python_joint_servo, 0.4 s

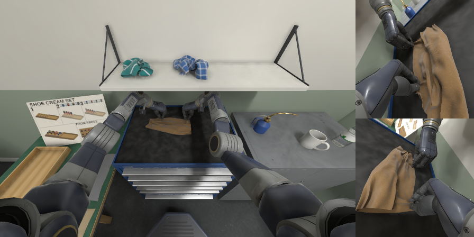R joints -7 66 18 24 21 -78 -72, 670 -59 981, -3 5 -100, 37 93 3, 0, tips 14 39 125, 20 52 126, 3 47 125, -12 47 122, -27 49 109. L joints 9 71 -49 20 83 -71 -85, 682 112 976, 11 -1 -99, -18 98 -3, 0, tips 13 -40 126, 20 -52 126, 4 -47 124, -12 -47 122, -28 -49 110. Torso joints 687. Base. Head 0 46. Camera 116 1 1549, 70 0 -72, 0 -100 0
right.servo_j([-0.118, 1.156, 0.315, 0.423, 0.372, -1.367, -1.258])
right.gripper.move(0.000)
right.move_thumb(0.014, 0.039, 0.125)
right.move_index(0.020, 0.052, 0.126)
right.move_middle(0.003, 0.047, 0.125)
right.move_ring(-0.012, 0.047, 0.122)
right.move_little(-0.027, 0.049, 0.109)
left.servo_j([0.165, 1.239, -0.855, 0.349, 1.453, -1.241, -1.475])
left.gripper.move(0.000)
left.move_thumb(0.013, -0.040, 0.126)
left.move_index(0.020, -0.052, 0.126)
left.move_middle(0.004, -0.047, 0.124)
left.move_ring(-0.012, -0.047, 0.122)
left.move_little(-0.028, -0.049, 0.110)
torso.move(0.687)
base.move(0.000, 0.000, 0.000)
head.move(0.002, 0.798)

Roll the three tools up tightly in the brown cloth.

right.servo_j([-0.127, 1.060, 0.373, 0.623, 0.449, -1.452, -1.285])
right.move_thumb(0.017, 0.060, 0.117)
right.move_index(0.020, 0.038, 0.120)
right.move_middle(0.004, 0.043, 0.123)
right.move_little(-0.028, 0.050, 0.109)
left.servo_j([0.209, 1.225, -0.803, 0.389, 1.499, -1.282, -1.491])
left.move_thumb(0.016, -0.063, 0.117)
left.move_index(0.019, -0.038, 0.121)
left.move_middle(0.004, -0.044, 0.123)
left.move_little(-0.028, -0.049, 0.109)
